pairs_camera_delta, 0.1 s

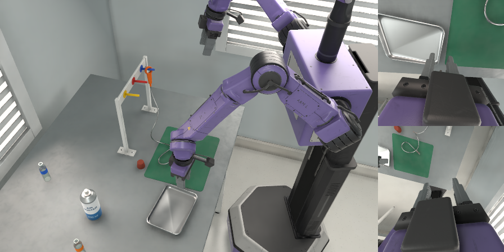R 60 -284 1314, -21 69 69, -14 -72 68, 56. L -19 190 1271, -1 68 73, 40 -67 62, 31. Base. Camera 1131, 1 -68 -73

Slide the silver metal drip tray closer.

R: position x=+0 y=+0 z=+0 | L: position x=-1 y=+21 z=+21 grip=-6
